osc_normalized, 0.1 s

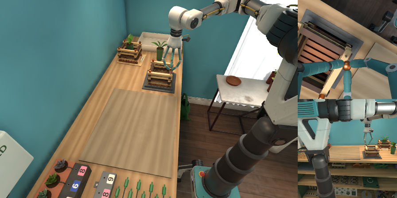R 397 -417 171, 0 0 -100, 7 100 0, 12, tips 0 -13 199, 10 6 199, -10 6 199. Base. Camera 461 407 721, 5 -70 -71, -99 -10 3

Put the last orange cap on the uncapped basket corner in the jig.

[-0.002, -0.001, -0.003, 0.000, 0.000, 0.000, 1.00, 0.000, 0.000, 0.000, 0.000, 0.000, 0.000, 0.000, 0.000, 0.000, 0.000, 0.000, 0.000]
